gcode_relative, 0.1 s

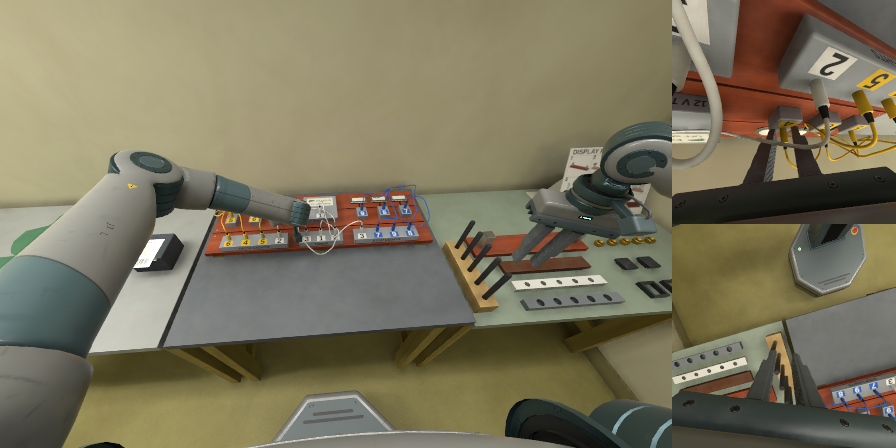R 392 -462 262, 0 0 -100, 42 91 0, 26. L 789 170 74, 69 40 -61, -50 87 1, 26. Base. Camera 135 -9 683, 68 -5 -73, -8 -100 0

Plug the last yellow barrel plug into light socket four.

T2 G91 G1 X-6.1 Y-3.4 Z7.9
